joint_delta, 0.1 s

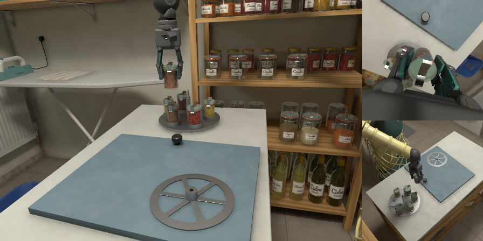R joints 146 42 15 105 -54 -57 -63, 710 -406 233, 1 1 -100, 100 -2 1, 49. Torso joints 628. Base. Camera 614 481 410, 7 -93 -37, -100 -6 -6

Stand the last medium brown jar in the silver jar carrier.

R549533451513489485492492 B500500500
